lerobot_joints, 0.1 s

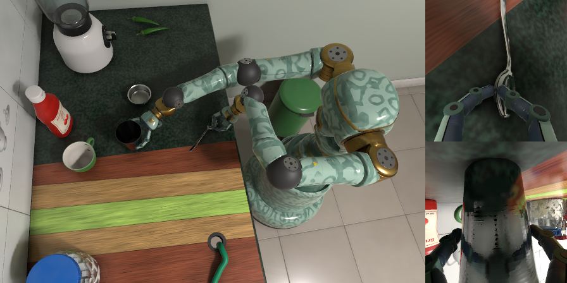R joints 87 11 -63 38 81 -26 -110, 708 -37 917, 80 49 -34, -52 85 0, 61, tips 0 -37 97, 0 35 97. L joints 111 6 -102 100 -115 87 53, 446 -62 871, 58 10 -81, 61 -71 35, 1, tips 0 6 96, 0 -6 96. Torso joints 246. Camera 589 336 1744, -13 -37 -92, -98 16 8
{"right_j1.pos": 87.2, "right_j2.pos": 10.8, "right_j3.pos": -62.8, "right_j4.pos": 37.6, "right_j5.pos": 81.5, "right_j6.pos": -26.5, "right_j7.pos": -109.8, "right_grip.pos": 73, "right_thumb_x.pos": 0.0, "right_thumb_y.pos": -36.7, "right_thumb_z.pos": 96.7, "right_index_x.pos": 0.0, "right_index_y.pos": 35.1, "right_index_z.pos": 97.0, "left_j1.pos": 110.9, "left_j2.pos": 5.5, "left_j3.pos": -101.8, "left_j4.pos": 100.2, "left_j5.pos": -115.1, "left_j6.pos": 86.9, "left_j7.pos": 53.2, "left_grip.pos": 1, "left_thumb_x.pos": 0.0, "left_thumb_y.pos": 6.0, "left_thumb_z.pos": 96.4, "left_index_x.pos": 0.0, "left_index_y.pos": -5.8, "left_index_z.pos": 95.9, "t1.pos": 246.0}

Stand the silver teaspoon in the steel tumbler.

{"right_j1.pos": 87.2, "right_j2.pos": 10.9, "right_j3.pos": -62.8, "right_j4.pos": 37.7, "right_j5.pos": 81.4, "right_j6.pos": -26.5, "right_j7.pos": -109.7, "right_grip.pos": 72, "right_thumb_x.pos": 0.0, "right_thumb_y.pos": -40.0, "right_thumb_z.pos": 96.7, "right_index_x.pos": 0.0, "right_index_y.pos": 30.5, "right_index_z.pos": 97.0, "left_j1.pos": 111.7, "left_j2.pos": 5.6, "left_j3.pos": -100.9, "left_j4.pos": 100.0, "left_j5.pos": -114.0, "left_j6.pos": 87.4, "left_j7.pos": 52.5, "left_grip.pos": 0, "left_thumb_x.pos": 0.0, "left_thumb_y.pos": -1.8, "left_thumb_z.pos": 92.6, "left_index_x.pos": 0.0, "left_index_y.pos": 2.8, "left_index_z.pos": 91.9, "t1.pos": 245.9}
